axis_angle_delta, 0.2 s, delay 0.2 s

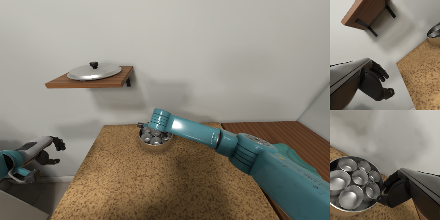R 594 -37 883, 7 -4 -100, 92 -38 8, 15, tips 15 32 125, 21 62 126, 4 62 125. L 459 388 932, 30 4 -95, -95 -12 -30, 31, tips 15 -24 124, 21 -70 126, 4 -70 125. Base. Head -3 35. Camera 177 -4 1325, 81 -4 -58, -5 -100 0

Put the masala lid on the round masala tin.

right position: -1.3 -4.0 0.9; rotation: 0.00 -0.26 0.97 8.2; gripper: 1.8; thumb: 0.0 -0.2 0.0; index: 0.0 0.2 0.0; middle: 0.0 0.1 0.0
left position: 0.0 0.0 0.0; gripper: 3.1; index: 0.0 0.1 0.0; middle: 0.0 0.1 0.0
head: 0.1 -0.1
